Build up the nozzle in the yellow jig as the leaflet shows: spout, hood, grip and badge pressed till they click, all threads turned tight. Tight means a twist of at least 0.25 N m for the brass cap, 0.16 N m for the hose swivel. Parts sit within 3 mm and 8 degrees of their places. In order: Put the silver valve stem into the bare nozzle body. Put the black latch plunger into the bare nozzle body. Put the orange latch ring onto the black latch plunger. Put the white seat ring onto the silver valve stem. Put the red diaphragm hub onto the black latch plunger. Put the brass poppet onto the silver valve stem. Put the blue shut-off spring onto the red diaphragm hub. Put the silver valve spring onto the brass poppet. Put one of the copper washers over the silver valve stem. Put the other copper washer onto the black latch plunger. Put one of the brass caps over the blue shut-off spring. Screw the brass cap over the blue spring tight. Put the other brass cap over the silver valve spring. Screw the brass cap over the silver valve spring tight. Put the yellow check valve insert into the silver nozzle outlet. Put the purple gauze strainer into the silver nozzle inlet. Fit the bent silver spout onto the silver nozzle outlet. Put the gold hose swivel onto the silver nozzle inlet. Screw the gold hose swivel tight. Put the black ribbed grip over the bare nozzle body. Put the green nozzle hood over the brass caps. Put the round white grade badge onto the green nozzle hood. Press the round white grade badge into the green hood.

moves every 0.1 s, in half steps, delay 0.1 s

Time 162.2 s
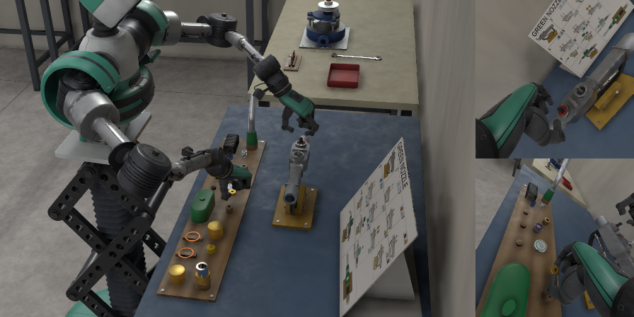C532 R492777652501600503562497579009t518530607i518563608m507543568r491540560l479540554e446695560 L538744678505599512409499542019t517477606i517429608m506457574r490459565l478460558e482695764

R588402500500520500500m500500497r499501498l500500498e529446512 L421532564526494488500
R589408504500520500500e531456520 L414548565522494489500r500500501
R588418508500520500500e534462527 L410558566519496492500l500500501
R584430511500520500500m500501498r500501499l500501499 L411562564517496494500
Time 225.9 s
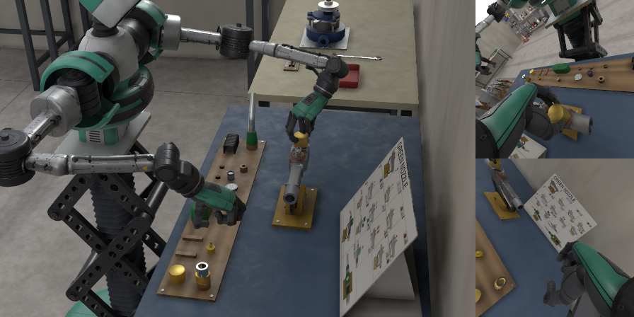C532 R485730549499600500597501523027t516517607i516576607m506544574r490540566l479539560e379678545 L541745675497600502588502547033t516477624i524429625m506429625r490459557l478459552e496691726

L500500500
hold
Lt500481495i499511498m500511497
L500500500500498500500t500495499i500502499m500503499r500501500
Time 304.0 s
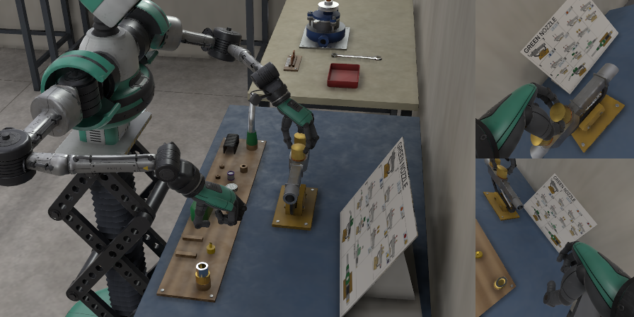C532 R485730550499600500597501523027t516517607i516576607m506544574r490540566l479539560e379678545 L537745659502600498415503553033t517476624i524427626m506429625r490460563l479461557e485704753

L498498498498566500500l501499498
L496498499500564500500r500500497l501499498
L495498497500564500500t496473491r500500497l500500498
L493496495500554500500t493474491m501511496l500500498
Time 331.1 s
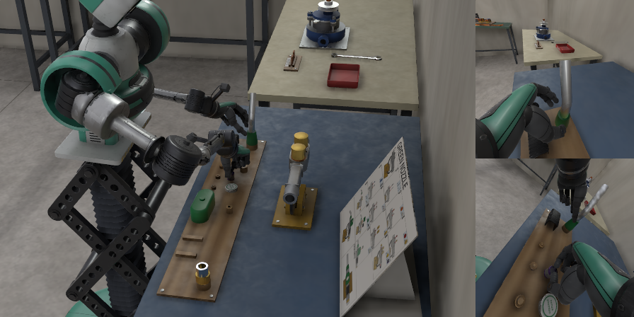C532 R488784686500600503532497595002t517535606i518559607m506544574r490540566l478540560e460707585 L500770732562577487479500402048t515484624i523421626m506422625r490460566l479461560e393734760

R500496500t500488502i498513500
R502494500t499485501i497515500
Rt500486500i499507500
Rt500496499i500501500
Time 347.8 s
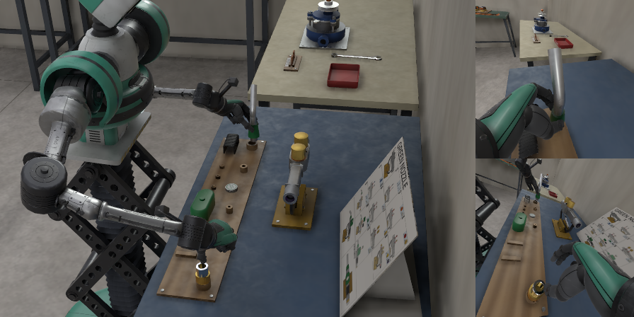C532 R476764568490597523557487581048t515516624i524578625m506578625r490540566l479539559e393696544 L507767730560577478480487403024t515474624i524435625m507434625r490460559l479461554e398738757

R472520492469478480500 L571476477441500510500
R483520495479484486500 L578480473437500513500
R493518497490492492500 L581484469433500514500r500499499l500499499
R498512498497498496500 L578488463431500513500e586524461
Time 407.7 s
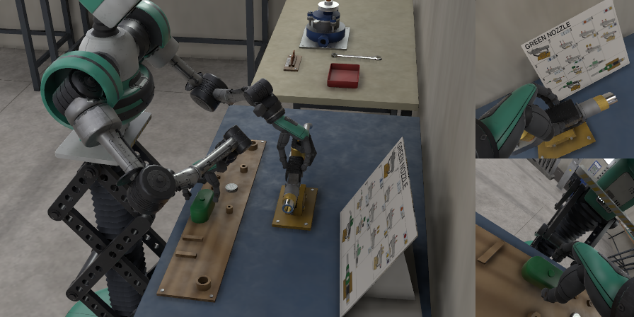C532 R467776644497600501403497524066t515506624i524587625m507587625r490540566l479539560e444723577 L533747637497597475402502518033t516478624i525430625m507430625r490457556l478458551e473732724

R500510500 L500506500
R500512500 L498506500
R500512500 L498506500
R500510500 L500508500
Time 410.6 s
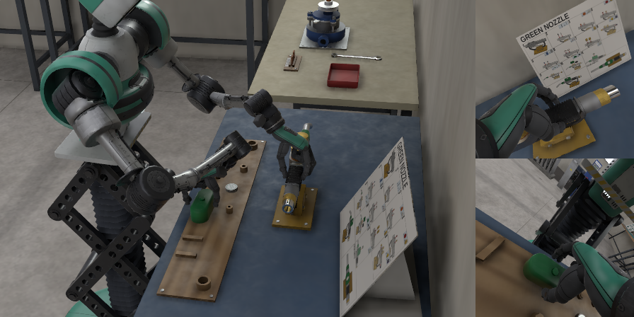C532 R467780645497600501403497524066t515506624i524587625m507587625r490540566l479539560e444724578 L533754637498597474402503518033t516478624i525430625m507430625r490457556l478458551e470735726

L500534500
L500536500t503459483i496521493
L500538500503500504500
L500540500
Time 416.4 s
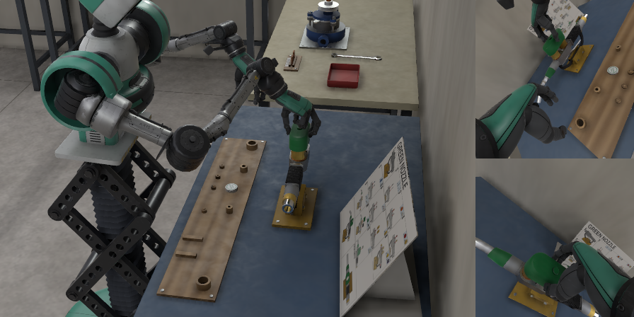C532 R539737666503600499598497480046t515517624i524577625m506577625r490543556l478542551e465711604 L504740730499600503425498566052t515487624i524419625m506419625r490460566l479461560e418721783

R500510500
R500512500t503542485r500501500
R500512500
R500510500
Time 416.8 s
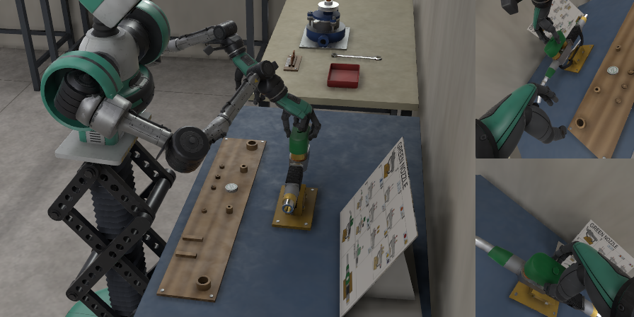C532 R539740667502600499598498480046t515517624i524577625m506577625r490543556l478542551e464712604 L504740730499600503425498566052t515487624i524419625m506419625r490460566l479461560e418721783

R500510500
R500510498
R500512498
R498510500
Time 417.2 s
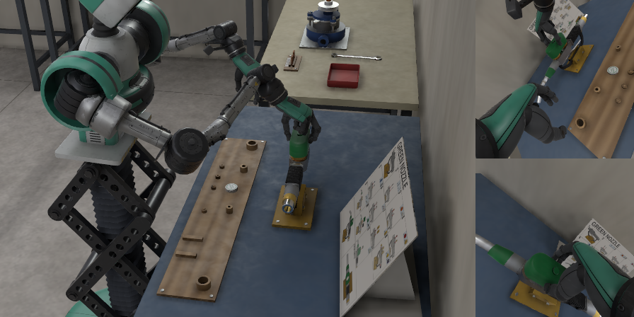C532 R539742666503600499598497480045t514517624i524577625m506577625r490543556l478542551e464713604 L504740730499600503425498566052t515487624i524419625m506419625r490460566l479461560e418721783

R498510500
R500506500
R500504500e501496496
hold
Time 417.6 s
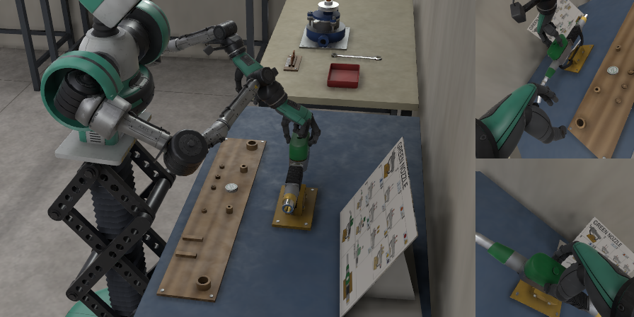C532 R539744666502600500598498480045t514517624i524577625m506577625r490543556l478542551e463714604 L504740730499600503425498566052t515487624i524419625m506419625r490460566l479461560e418721783

hold
hold
R500502500
R500508500
R500512500
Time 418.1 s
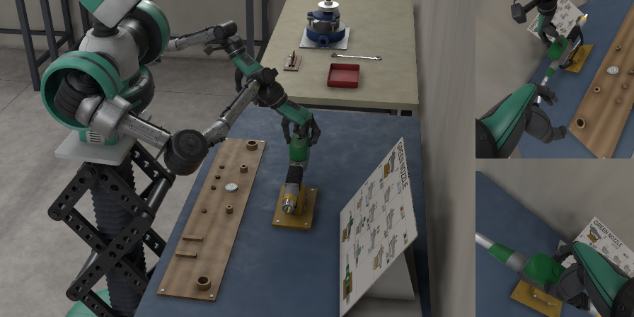C532 R539744666503600500598497480046t514517624i524577625m506577625r490543556l478542551e464713604 L504740730499600503425498566052t515487624i524419625m506419625r490460566l479461560e418721783

R500516500
R500522500
R500528498 L502500502
R500530498
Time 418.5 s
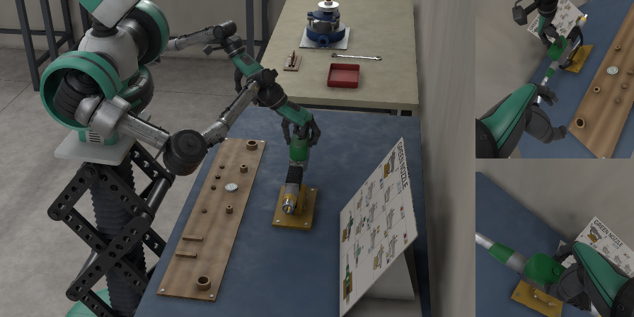C532 R539745667503600500598497480045t514517624i524577625m506577625r490543556l478542551e463714604 L503740730499600503425498566052t515487624i524419625m506419625r490460566l479461560e418721783

R500534498
R500536498
R500538498
R500540498
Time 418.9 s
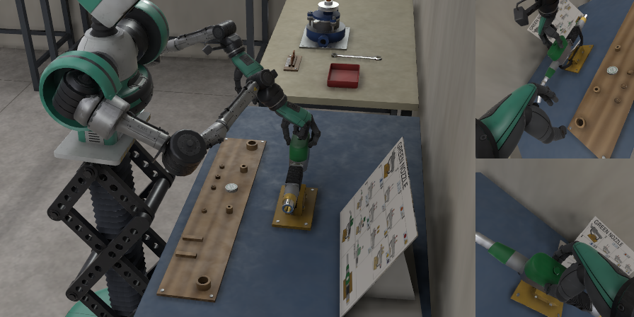C532 R539745667504600500598496480045t514517624i523577625m506577625r490543556l478542551e463714604 L503740730499600503425498566052t515487624i524419625m506419625r490460566l479461560e418721783

hold
R500540498
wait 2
R500518498t503529493i499485497m500486496
R500500500498498502500t501507500i500496500m500496500
R500498500t500499500i499500500m499500500
R498498500t500499500i500501500m500501500
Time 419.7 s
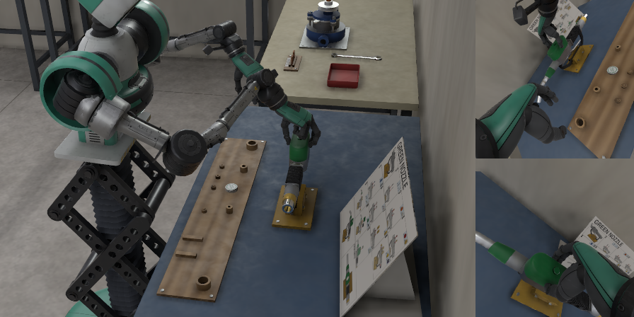C532 R539745667503600500598497481047t514516624i524577625m506578625r490543556l478542551e463714604 L503740730499600503425498566052t515487624i524419625m506419625r490460566l479461560e418721783

Rt500499500i500502500m500502500
R498496500t500499500i500502500m500502500
R500486500t500493500i500507500m500507500r500499502l500499501
R500474500t501491500i500512500m500511500r500500504l500500503
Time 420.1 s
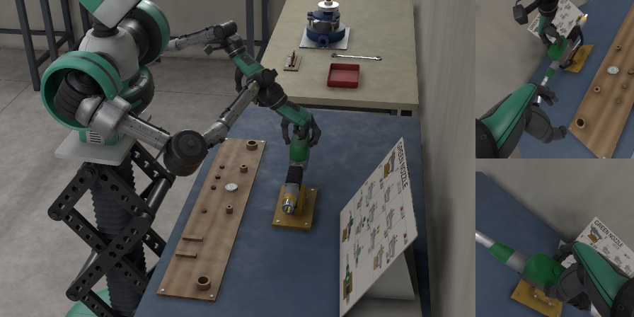C532 R539745667503600500598497481052t514514624i523580625m506580625r490543556l478542551e463714604 L504740730499600503425498566052t515487624i524419625m506419625r490460566l479461560e418721783

R500470500t501493500i500509500m501508500r500499504l500499504
R500474500t501497500i500502500m501502500r500497504l501497504
R500484500r500497504l501498504
Rm500498500r500499504l501499504
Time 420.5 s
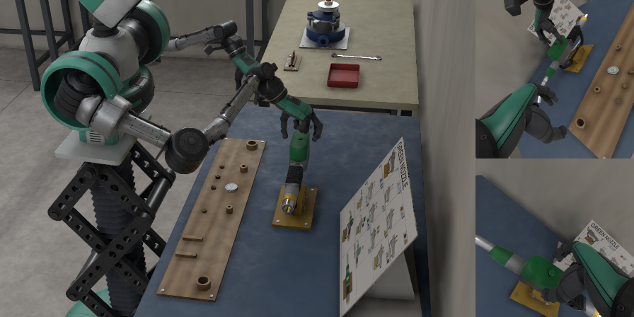C532 R539739667503600500598497481069t515506624i523590625m506589625r490542560l478540555e464712604 L504740730499600503425498566052t515487624i524419625m506419625r490460566l479461560e418721783

Rr500500504
Rr500500502
Rr500500502l500500501
Rt500499501i499502501m500495499
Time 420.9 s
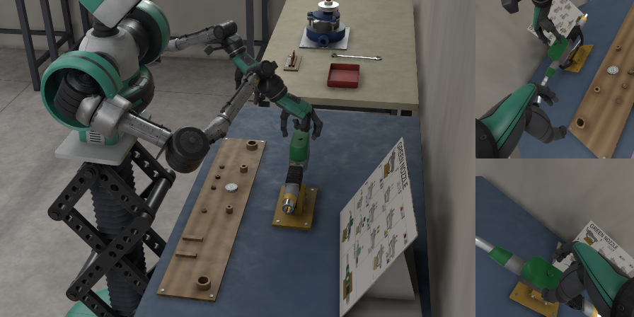C532 R539739667503600500598497481067t515506624i523588625m506587625r490540565l479539559e464712604 L504740730499600503425498566052t515487624i524419625m506419625r490460566l479461560e418721783

Rt500493501i497508501m499478490
Rt500487500i494514500m499460469
Rt500485499i493514498m500463460
Rt500489498i495509498m501479461
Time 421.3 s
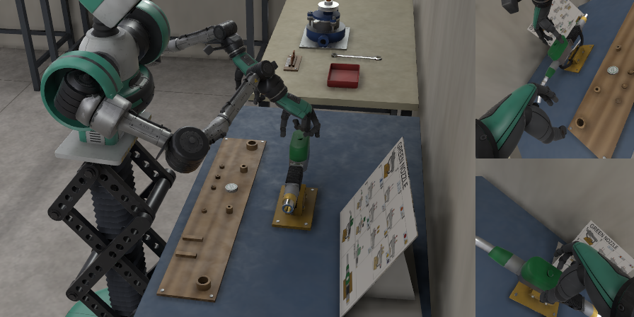C532 R539739667503600500598497481067t515494625i518602625m505550598r490540566l479539560e464712604 L504740730499600503425498566052t515487624i524419625m506419625r490460566l479461560e418721783

hold
hold
Rm500500497
hold
R498496500t500508501i499496501m500500499
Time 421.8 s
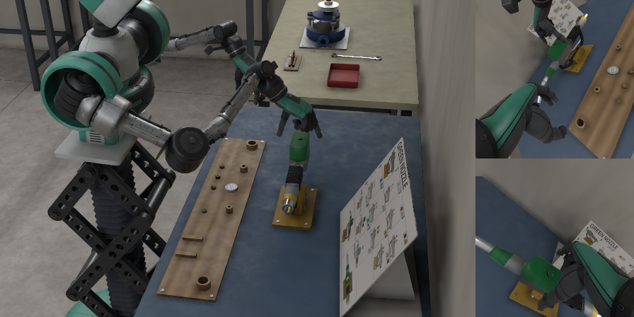C532 R539739667503600500598497481071t515488623i516604624m506544575r490540566l479539560e464712604 L504740730499600503425498566052t515487624i524419625m506419625r490460566l479461560e418721783

R494488501500494500500t500514501i499490501
R482482502500486500500t500515499i499488501
R460486504500478500500t500512494i500491499
R432500508500472502500t500511488i500491492
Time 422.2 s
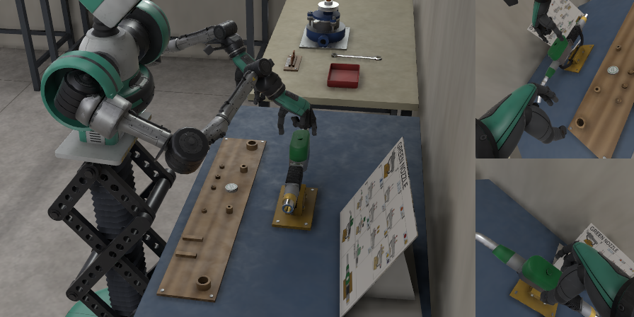C532 R537736667503600500599497487050t515503624i515592626m506544574r490540566l479539560e464712603 L504740730499600502425498566052t515487624i524419625m506419625r490460566l479461560e418721783

R408518511498468502500t501511484i501490485e472526453
R396538512498468502500t500505491i501489484e463532449
R394558510500468502500t500505493i500497492e454538448
R398576509500470502500t500503497i500497495e449540452
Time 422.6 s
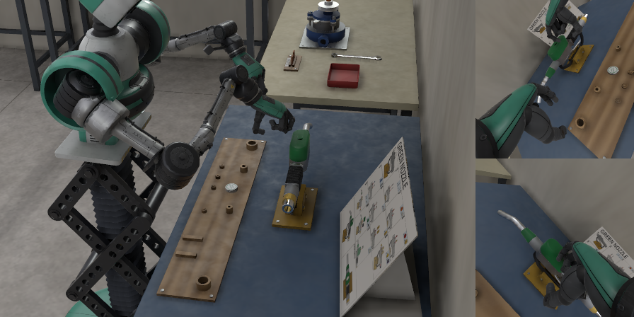C532 R518741669503600500600497510032t516514609i516579610m506544574r490540566l479539560e459717594 L504740730499600502425498566052t515487624i524419625m506419625r490460566l479461560e418721783

R408588507498472502500t500505499i500497501m500500499r500500499
R422590506498476502500t500500499i500500498m500500499r499500500
R435590503500480502500t500503499i500498499r500500499
R445586501500482502500t501508498i501493497m500500498r500500498l500500498
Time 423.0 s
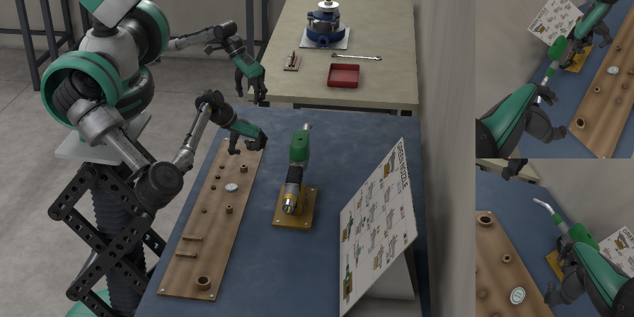C532 R498761671502600500595498530028t516517607i516577608m506544574r490540566l479539560e445726584 L504740730499600502425498566052t515487624i524419625m506419625r490460566l479461560e418721783

R457582501500484502500t501500500i500501500m500500501r500500501l501500500
R465574501500486500500i500502500r500500501e472512483
R475566499500488500500t500495501l500500501
R482556500500490500500
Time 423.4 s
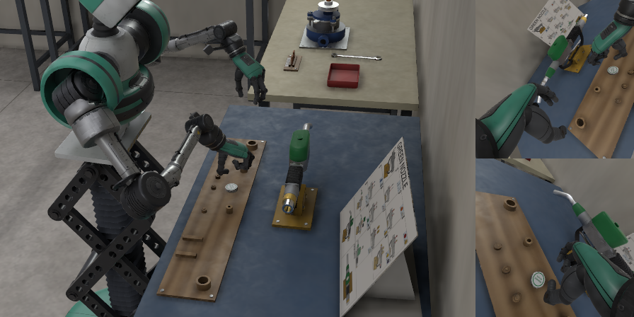C532 R491775671502600500592499539027t517519607i516577608m506544574r490540566l479539559e440729581 L504740730499600503425498566052t515487624i524419625m506419625r490460566l479461560e418721783

R487548499500492502500
R490538500500494500500
R496528499500496500500
R498518500500496500500
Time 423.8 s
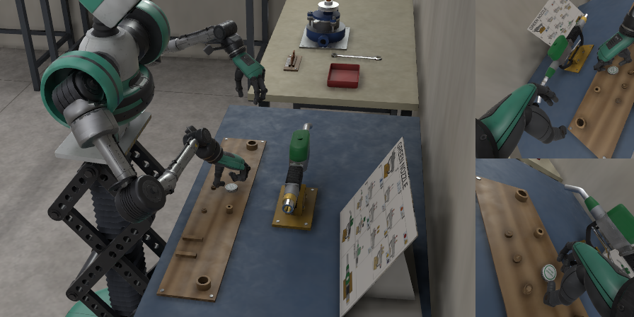C532 R488784671501600500590499544028t516517607i516577608m506544574r490540566l478539559e437731580 L504740730499600503425498566052t515487624i524419625m506419625r490460566l479461560e418721783

R500508500
hold
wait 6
R502504498502502500500
R502508498
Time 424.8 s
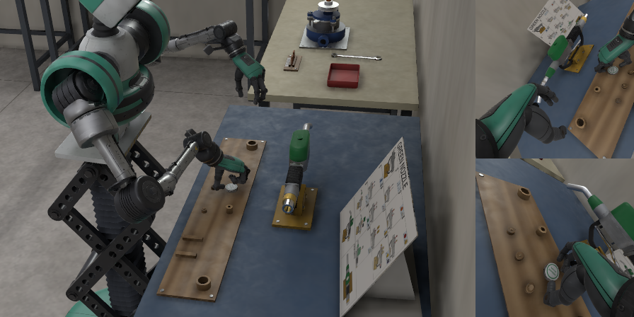C532 R488786671501600500589499545028t516517607i516577608m506544574r490540566l478539560e436731580 L504740730499600503425498566052t515487624i524419625m506419625r490460566l479461560e418721783

R500512498502502500500
R500512500
R500512500
R500510500
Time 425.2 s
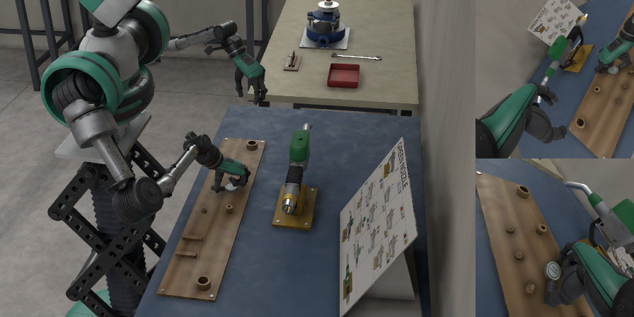C532 R488788671501600501590498544028t516517607i516577608m506544574r490540566l478539560e435732580 L504740730499600503425498566052t515487624i524419625m506419625r490460566l479461560e418721783

R498506500
R498504500
Rt499499500
hold
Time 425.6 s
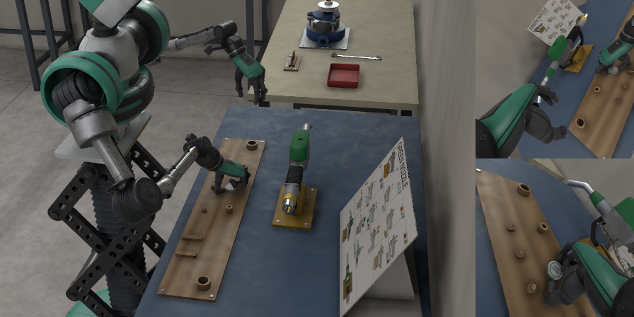C532 R488790671501600501590498544028t516518607i516577608m506544574r490540566l478539559e435732580 L504740730499600503425498566052t515487624i524419625m506419625r490460566l479461560e418721783

hold
Rt501505500i500495500
R500500500
Ri500495500
R500500500i501495500
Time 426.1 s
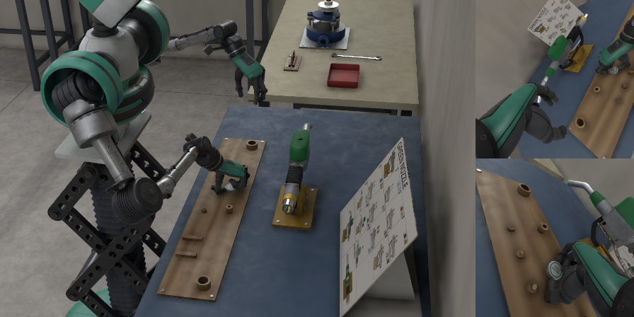C532 R488790671501600501590498544022t516521607i516573608m506544574r490540566l478539559e435732580 L504740730499600503425498566052t515487624i524419625m506419625r490460566l479461560e418721783

Ri501495500
Rt500499499i500498499m500500499
Rt500502499i500497498m500500497r500500497l501501498
R500498498
R502482500t501505499i501496499m500500497r500500497l501501497
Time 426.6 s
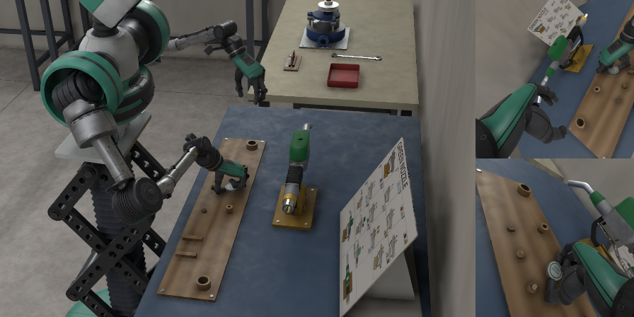C532 R488790671501600501590498544021t516521606i517570607m506544573r490540566l478539559e435733580 L504740730499600503425498566052t515487624i524419625m506419625r490460566l479461560e418721783

R506462501i501495499m500500497r500500497
R518442500m500500497r500500497l500500498
R533428499t500504499m500500497r500500497l500500498
R549410500m500500497r500500497l500500498
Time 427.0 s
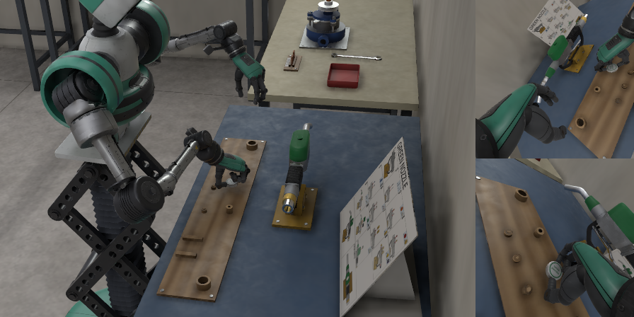C532 R490783671501600501590498544020t517522606i517570607m506544569r490540562l479540556e436731579 L504740730499600503425498566052t515487624i524419625m506419625r490460566l479461560e418721783

R561400499e552460505
R569396498m500500497r500501497l500501498e557454506
R573398495
R573404495m500500497l500501498
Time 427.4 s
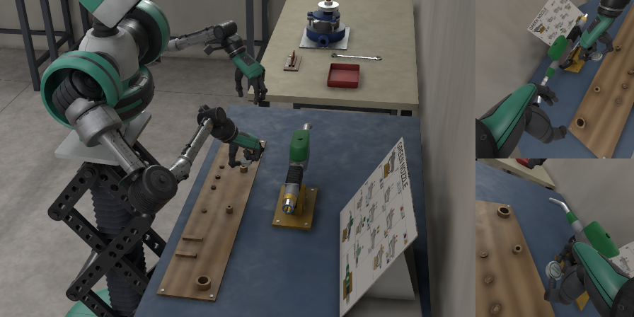C532 R504761670501600501590498544020t517522606i517570607m506544566r490541558l478541553e449721581 L504740730499600503425498566052t515487624i524419625m506419625r490460566l479461560e418721783

R574410493
R574424493m500501498r500501499l500501498
R574436493
R572450491
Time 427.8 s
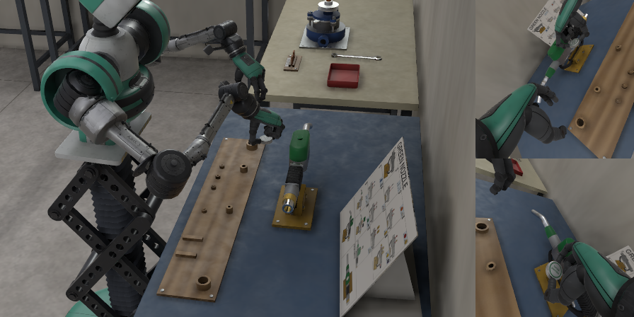C532 R517746669501600501590499544020t517522606i517570607m506544563r490541557l478542552e455715584 L504740730499600503425498566052t515487624i524419625m506419625r490460566l479461560e418721783

R568462492r499501499
R561478491
R555492490
R545506492e511486512
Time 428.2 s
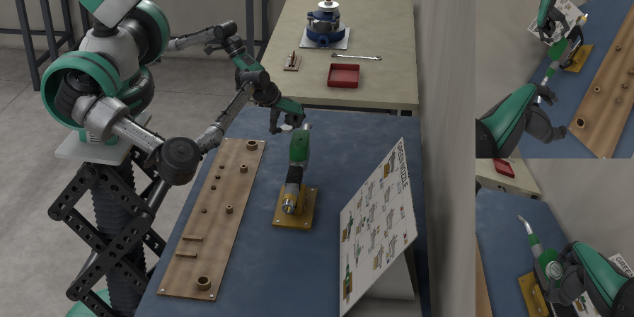C532 R531737667501600501590499544020t517522606i517570607m506545563r490542556l478542551e461710589 L504740730499600503425498566052t515487624i524419625m506419625r490460566l479461560e418721783

R533516493
R520518496
R510516498
R504508499
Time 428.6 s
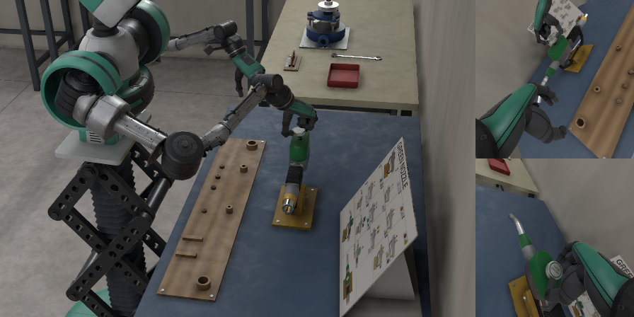C532 R539740666501600501590499544020t517522606i517570607m506545563r490542556l478542551e463708591 L504740730499600503425498566052t515487624i524419625m506419625r490460566l479461560e418721783

hold
hold
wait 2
R500500500500498500500
hold
